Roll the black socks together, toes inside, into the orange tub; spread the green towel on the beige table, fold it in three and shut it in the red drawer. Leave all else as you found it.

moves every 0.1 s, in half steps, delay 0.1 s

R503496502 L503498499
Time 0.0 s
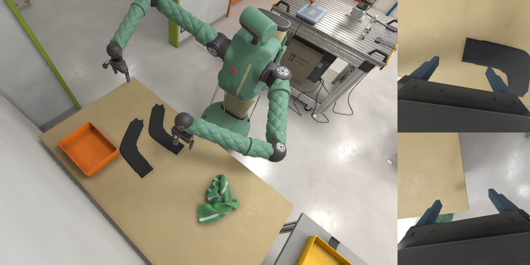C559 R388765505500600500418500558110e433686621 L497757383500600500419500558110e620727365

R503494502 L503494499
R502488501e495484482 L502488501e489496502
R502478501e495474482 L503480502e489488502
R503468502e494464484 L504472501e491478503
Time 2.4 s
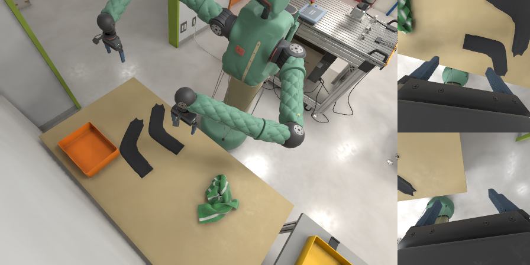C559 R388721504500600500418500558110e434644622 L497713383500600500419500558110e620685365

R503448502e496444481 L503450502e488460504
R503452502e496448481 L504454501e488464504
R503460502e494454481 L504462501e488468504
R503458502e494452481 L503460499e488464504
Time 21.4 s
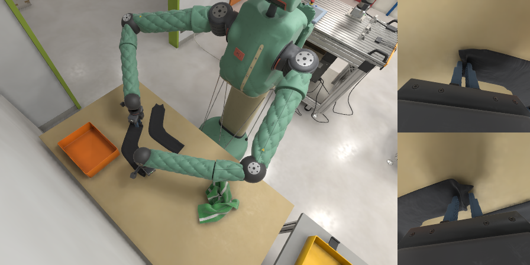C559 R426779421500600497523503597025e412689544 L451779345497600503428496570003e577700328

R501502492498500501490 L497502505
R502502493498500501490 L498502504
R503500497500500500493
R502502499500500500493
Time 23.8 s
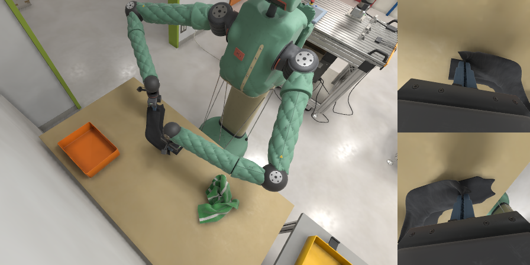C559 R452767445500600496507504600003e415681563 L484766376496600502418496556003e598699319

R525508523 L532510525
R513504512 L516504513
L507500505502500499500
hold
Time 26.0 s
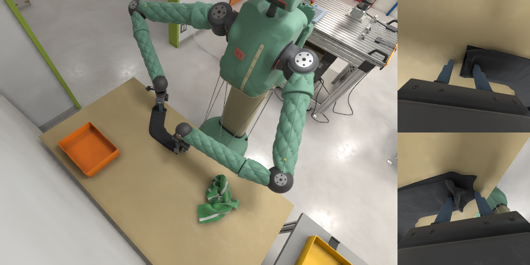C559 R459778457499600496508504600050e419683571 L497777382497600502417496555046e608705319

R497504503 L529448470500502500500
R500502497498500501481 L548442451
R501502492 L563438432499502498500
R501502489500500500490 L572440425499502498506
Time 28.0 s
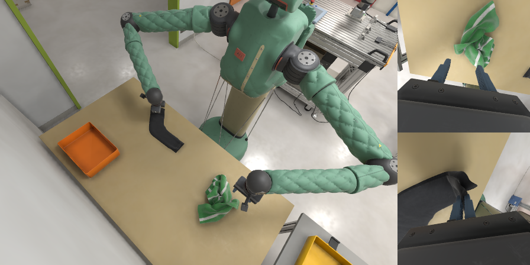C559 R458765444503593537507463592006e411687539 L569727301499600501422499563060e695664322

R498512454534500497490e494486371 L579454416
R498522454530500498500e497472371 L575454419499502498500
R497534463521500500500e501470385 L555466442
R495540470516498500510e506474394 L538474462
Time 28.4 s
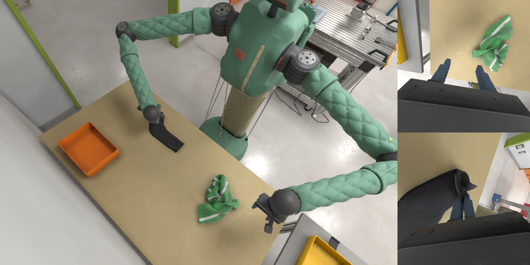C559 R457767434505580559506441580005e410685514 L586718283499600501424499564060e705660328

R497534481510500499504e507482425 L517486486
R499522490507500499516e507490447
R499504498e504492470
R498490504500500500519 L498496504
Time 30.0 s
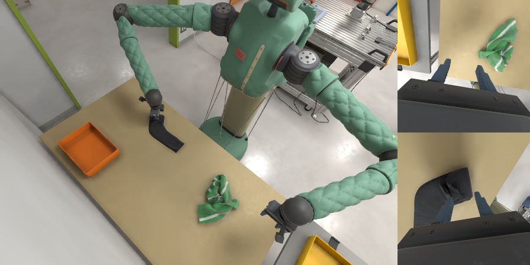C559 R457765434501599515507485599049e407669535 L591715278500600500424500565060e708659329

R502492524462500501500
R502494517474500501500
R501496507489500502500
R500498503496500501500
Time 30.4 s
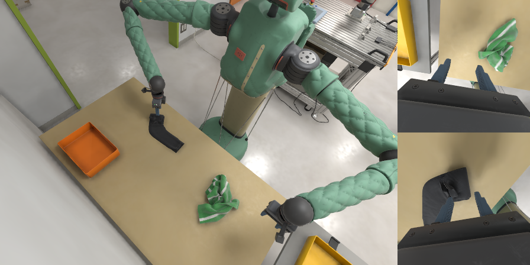C559 R457764439499599487507513599049e411669556 L591714278500600500424500565060e708659329

hold
hold
R501498504
hold
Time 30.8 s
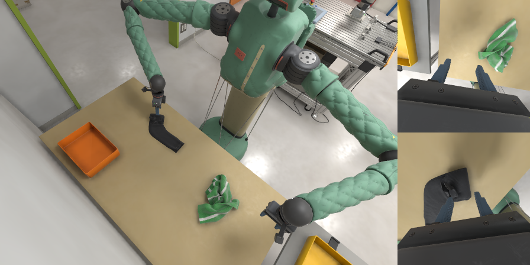C559 R457764439498599485507515599049e412670558 L591715277500600500424500565060e707659329

R500500506 L500494506
R498500507 L499494508
hold
hold
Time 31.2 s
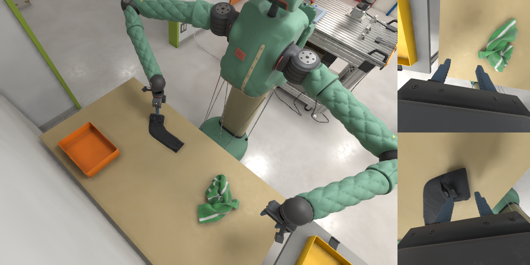C559 R457764439498599485507515599049e412670558 L591715278500600500424500565060e707659329

hold
R500508503
R498518501
R498532501500502500500
R500542500500504500500e495514473
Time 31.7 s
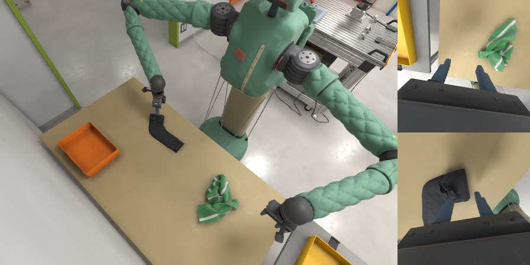C559 R457766439498599485507515599049e412670558 L591714278500600500424500565060e707659329

R500546500500504497500
R498544501
R500532503500502500500
R500518500498502501488
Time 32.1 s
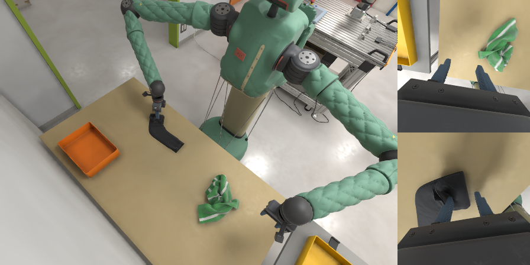C559 R457776439499599486510514598049e411674555 L591715278500600500424500565060e707659329

R500508497
R499502493500500500474
R498502489
R497502487500500500460
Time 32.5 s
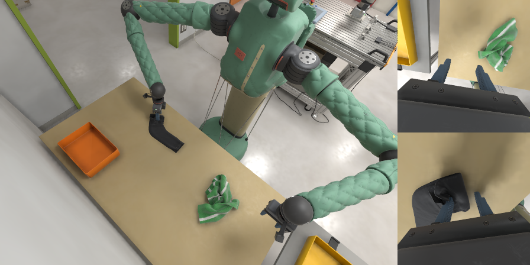C559 R457778438499599485511515598049e411675553 L591714278500600500424500565060e708659329

R500502487
R500502487500500500465
R499504493
R498506494
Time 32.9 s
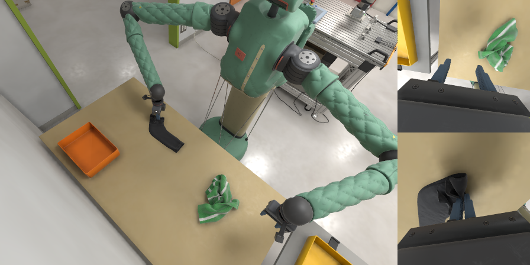C559 R456778435498599485511515598005e411675550 L591715278500600500424500565060e707659329

R499502496504500499500
R499498498507498499500
R499488496516494500500
R499476496523490499500
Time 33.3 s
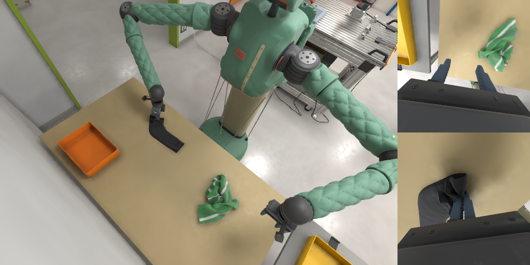C559 R456777434499599487510513599005e410676548 L591714278500600500424500565060e707659329

R501468492530488498500e486480425
R499464490534488500500
R500466484535488501500
R500472482535488501500
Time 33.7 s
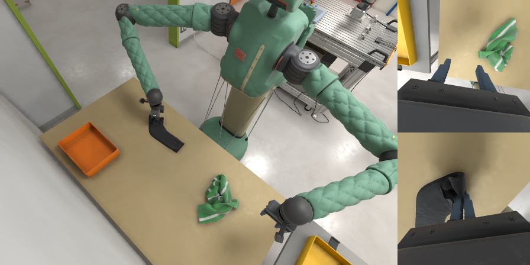C559 R456772431500600507502493600005e408672535 L591715278500600500424500565060e708659329

R499476477535486501500
R498478476535486501500
R498488473537488503500
R498496470535488504500
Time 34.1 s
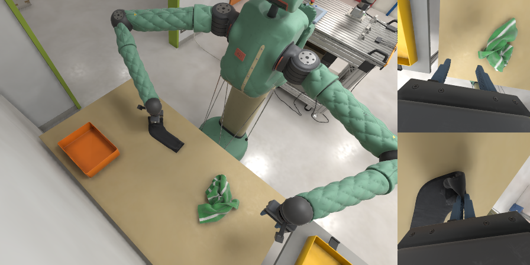C559 R456767426498595532493468594005e407670516 L591714278500600500424500565060e708659329

R498504467535486504500e517504379
R498510467534488505500
R498520464531488505500
R498528467525490505510
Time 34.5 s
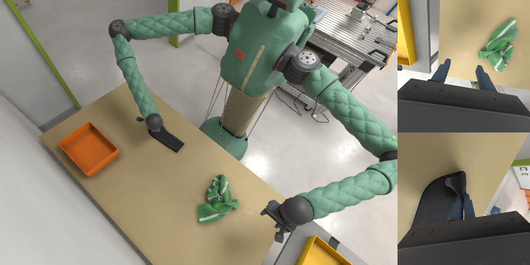C559 R455767420492585552487447584005e410670493 L591714278500600500424500565060e708659329

R498526476517494504505
R497516487510496502522
R497502500
R498490504501498502525
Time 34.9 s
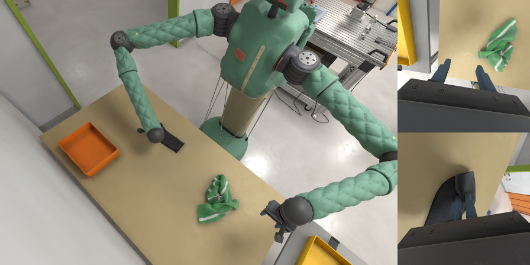C559 R455773413487575565484434573010e414674480 L591715278500600500424500565060e708659329

R502476496e505474475
R505468485497500500506e507454462
R506464482492502499500e503456476
R504470489484504500500
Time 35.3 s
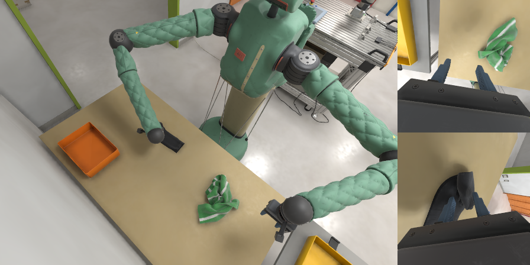C559 R455769412486574565484433573041e414669477 L591714278500600500424500565060e708659329

R502480509469508501500
R501490528455512499509
R498496541449514499500 L498494507
R498498541448516498500
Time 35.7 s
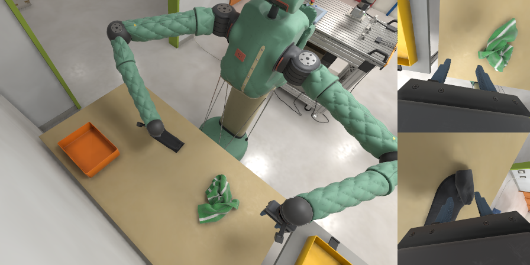C559 R456765412488586549488449585050e410664488 L591715278500600500424499565060e708659329

R501498538448516495500
R503496537447516493500
R500496537448516492500e498510636
R499494535451516492500
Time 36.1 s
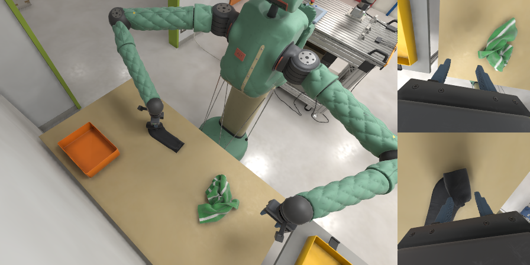C559 R456765420494599515498485599050e406665518 L591714278500600500424500565060e708659329

R501494528464512494500
R501496520476508497500
R499496508487504498500
R498498504
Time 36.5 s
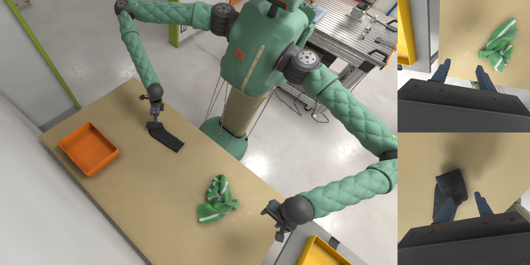C559 R456764426498599487507513599050e408667541 L591714278500600500424500565060e708659329

hold
hold
R501506502
R500516500500498500500
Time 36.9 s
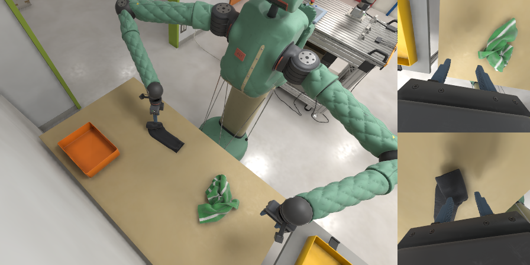C559 R456764426499599485508515599050e408667543 L591715278500600501424500565060e707659329

R500530497
R499542493500498500500
R499546493500498500500e498520467
R499544493500498500500e498518470
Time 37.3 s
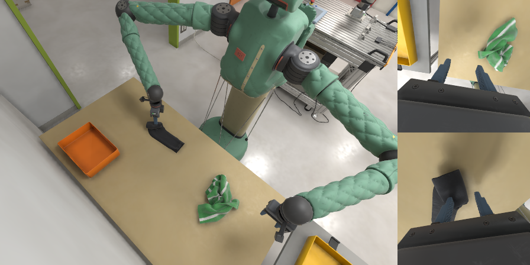C559 R456770425499599486507514599050e408670540 L591714278500600500424500565060e708659329

R499532496e499514474
R500520497498498501489
R500510497
R500508494502500499476
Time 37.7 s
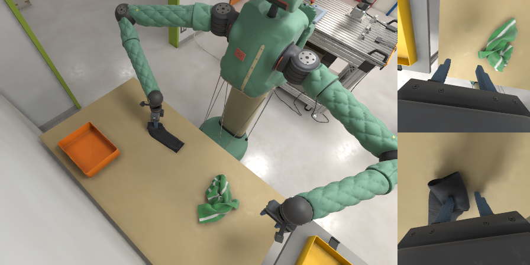C559 R456777423499599485505515599050e408672537 L591714278500600500424500565060e708659329

R499510493
R499510493502500499490
R499510490502500499490
R499512490503500500491
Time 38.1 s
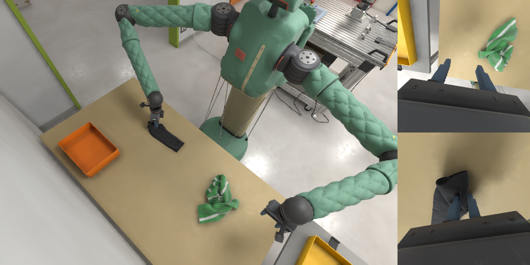C559 R456777421499599484505516599018e408672535 L591715278500600500424500565060e707659329

R499512490503500500492
R499512493502500499495
R499512496502498499495
R499508498504496499495
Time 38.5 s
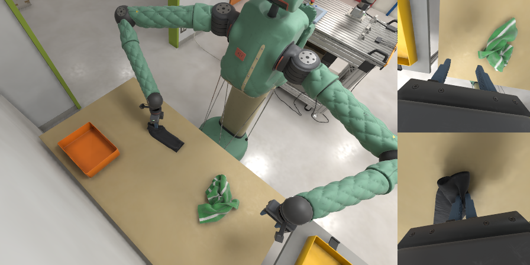C559 R456777418499599485505515599009e408673532 L591715278500600500424500565060e707659329

R502500499511490501500
R502492499517484501500
R503482497520476501500
R504474499523472502500e496474440
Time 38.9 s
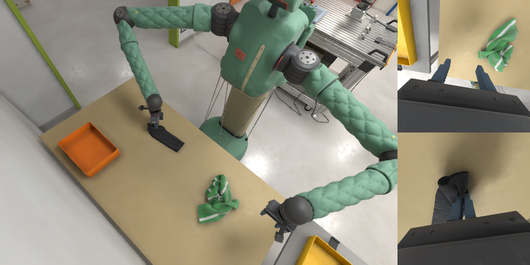C559 R456776417499600491498509600006e407672528 L591715278500600500424500565060e707659329

R506470498524472503500
R506470495525472505500
R508474493524472506500
R509480492522472507500
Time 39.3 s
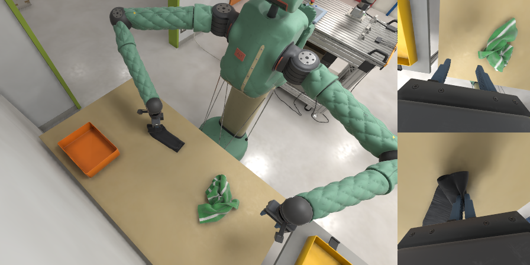C559 R456771416497600508478492597006e406666516 L591715278500600500424500565060e708659329

R509480489523472509500
R509480489523472509500
R509482489522472510500e513482414
R511484488522474510500e516482412
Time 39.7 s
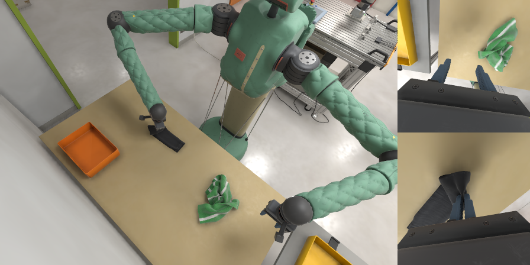C559 R458767413489597523460475588006e408663502 L591715278500600500424500565060e708659329

R512490487522474513500e518488413
R513496484520472514500e524496408
R514502483519470516500e527498408
R514504483519472516500e528496413
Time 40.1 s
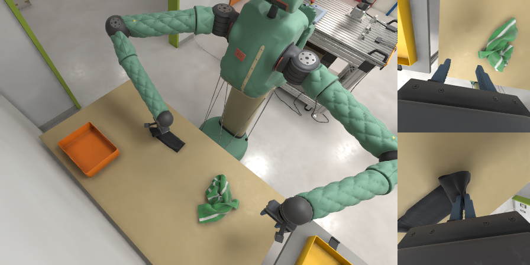C559 R461765410475591534447458573006e411659485 L591715278500600500424500565060e708659329

R515510484519472516500e532504412
R516512481517474517500e536506411
R517522480514476517500e539514414
R517528477513476515503e539516419
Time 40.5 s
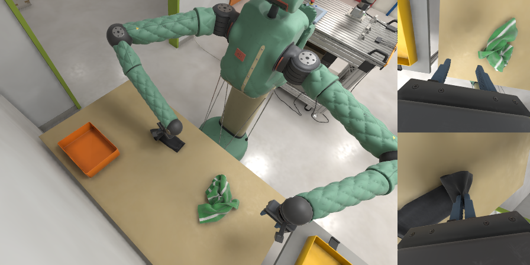C559 R464767406458582539440443555006e417659468 L591715278500600500424500565060e708659329

R513530484509482511500e533520437
R508522488507488508519
R500504497
R497492503501496502509
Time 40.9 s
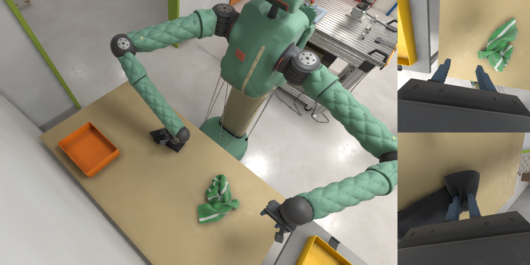C559 R467773401446575538438434542025e423661456 L591715278500600500424500565060e708659329

R503478500
R513470494499500498506
R528466484496500495500
R539470477491500489500
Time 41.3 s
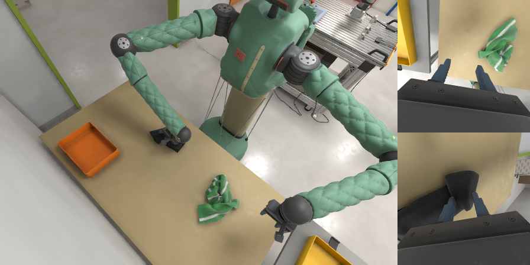C559 R467771401445574538438433541040e423659455 L591714278500600500424500565060e708659329

R550482470485500479500
R557494465478500466506e493514514
R564502461473500460500
R564504458471500457500
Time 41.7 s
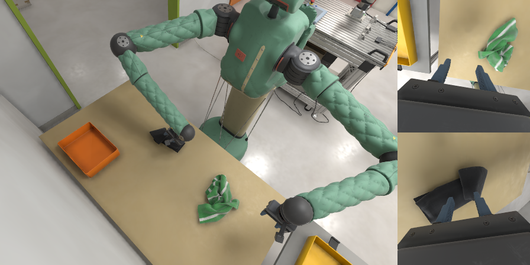C559 R478766394457585529429448547046e423659457 L591715278500600500424500565060e708659329

R567504458471500457500
R561504461473500460500
R548502470478500469500e494534521
R531500481485500479500
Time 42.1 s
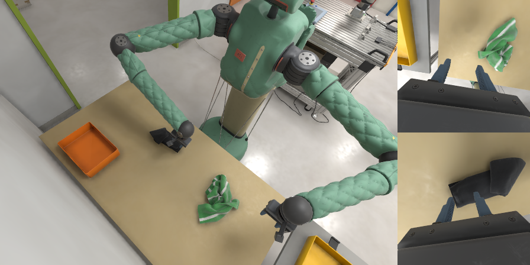C559 R492767384485598511418481555046e419667464 L591714278500600500424500565060e708659329

R516498491492500488500
hold
R500498503499500498500
hold
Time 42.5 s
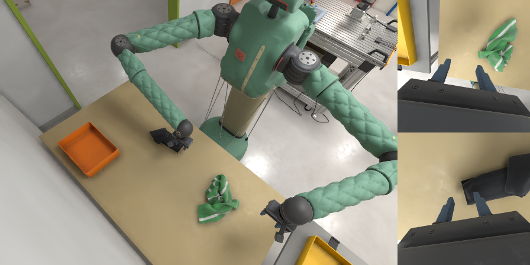C559 R496768381495600504417493555046e418670467 L591715278500600500424500565060e708659329

R500498503
R500504506
R498514510
R497528515498502501500
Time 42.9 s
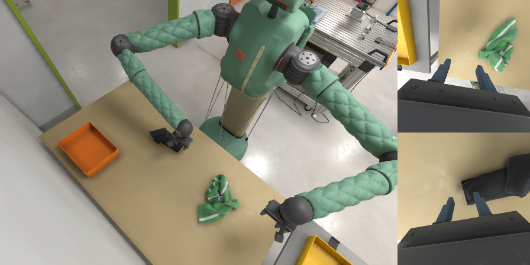C559 R496768381495600504417494555046e418670467 L591715278500600500424500565060e708659329

R497536521
R497538524
R496534520
R496522514
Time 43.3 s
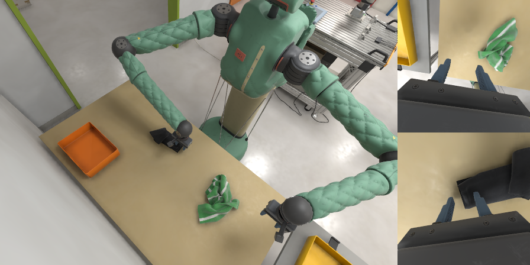C559 R495775385495600504418494556046e418675470 L591715278500600500424500565060e708659329

R496512511500502500487e502508499
R495504510e502500496
R492500509500500500474
R491502511
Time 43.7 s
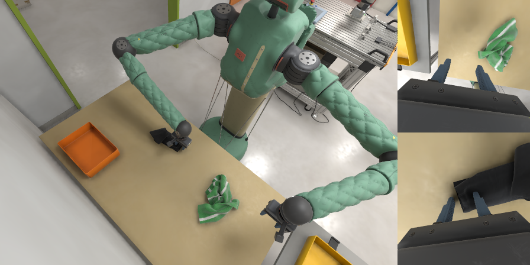C559 R494779387495600503418494557034e417676471 L591715278500600500424500565060e708659329

R489502509499500498490
R489502509499500498490
R489504509500500500495
R491502511500500500495
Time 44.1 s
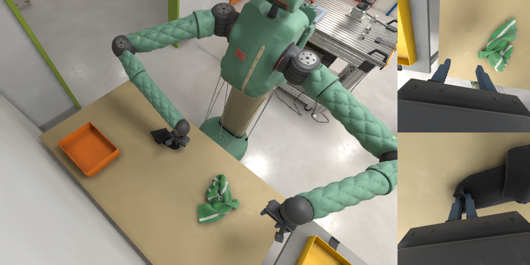C559 R492778388495600503418494557010e416675473 L591715278500600500424500565060e707659329

R492502509
R494496508497500497500
R495484507495500494500
R492462507492500488500
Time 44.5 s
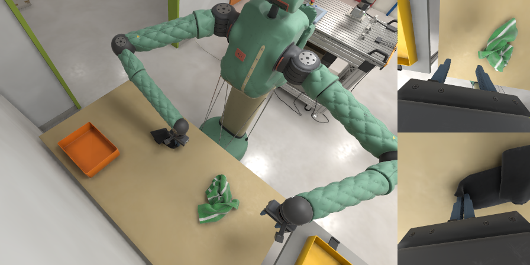C559 R491778390495600502418495557004e415675476 L591715278500600500424500565060e707659329

R488440510489498481500
R481430514485498476500e474476578
R474432519483496475500
R464438523482496473500
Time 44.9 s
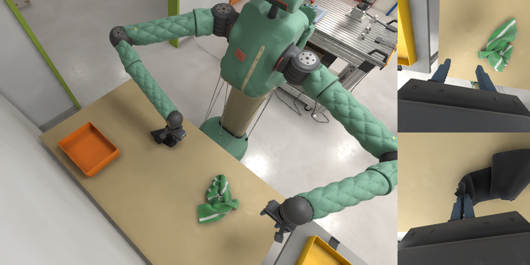C559 R489770391506600496417507556004e411671489 L591715278500600500424500565060e708659329

R455448528481498472500
R448460532482498473500
R445474534482498473500
R443492535483496475500e500512595
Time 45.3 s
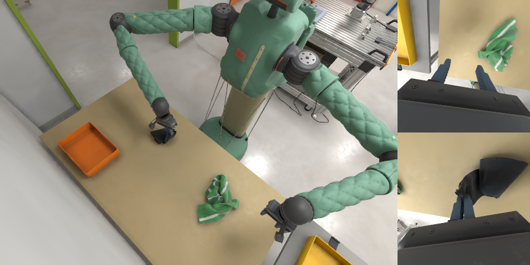C559 R479757396527595482420532551004e407670514 L591714278500600500424500565060e708659329

R441508535485496476500e504516584
R439520537486498478500e507522576
R442530537487498479500e509528563
R446540533490498482500
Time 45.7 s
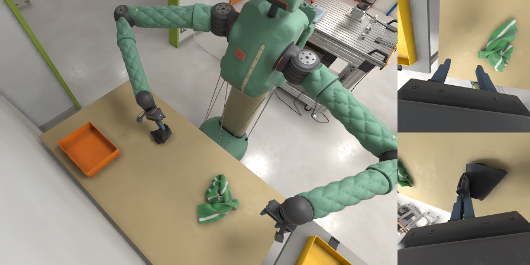C559 R468757403542587474426549545004e408672534 L591714278500600500424500565060e708659329

R455546528492500488505
R466540522496500493500
R476526515496500495518
R491510508497500497500
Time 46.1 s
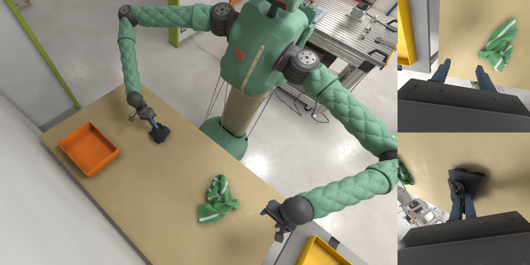C559 R458766409551580469432560541008e410678544 L591714278500600500424500565060e708659329

R503496503499500498510
R500480503
R491470508501500502509
R484464512502500506500
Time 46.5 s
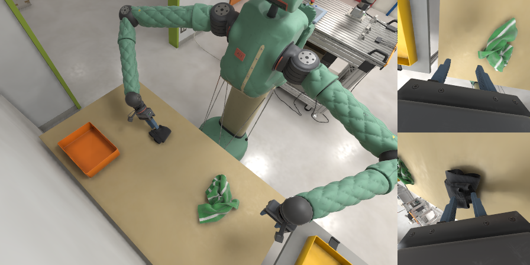C559 R456767410553578468433562540034e410678545 L591715278500600500424500565060e708659329

R484464512506500510531
R493472504513500521500e490466469
R505482496520500533540e486466441
R515488490525500542531e485468418
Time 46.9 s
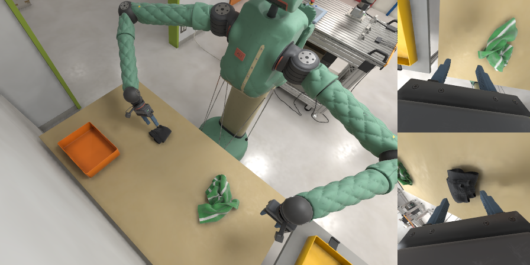C559 R453761412546584472428554543074e409673545 L591714278500600500424500565060e708659329

R516492488528500545515
R518492487526500546500
R515490490524500543500
R510490494519500534500
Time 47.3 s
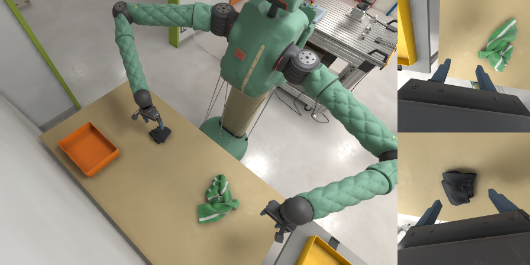C559 R456759409518598489416521551110e407666529 L591715278500600500424500565060e708659329

R506492498513500521500
R503496500506500510500
hold
hold
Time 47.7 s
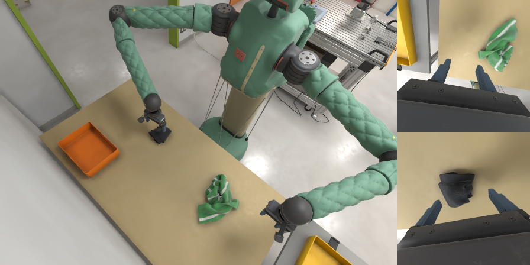C559 R457758407500600499415501552110e406664517 L591715278500600500424500565060e708659329

hold
hold
hold
R500498500
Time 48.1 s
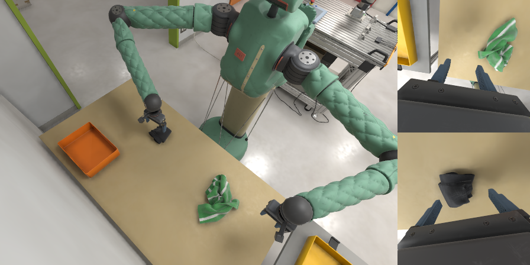C559 R457758407500600499414500552110e406664517 L591714278500600500424500565060e708659329

hold
hold
hold
R508506501500502500500e502502477
R519518497501504502500
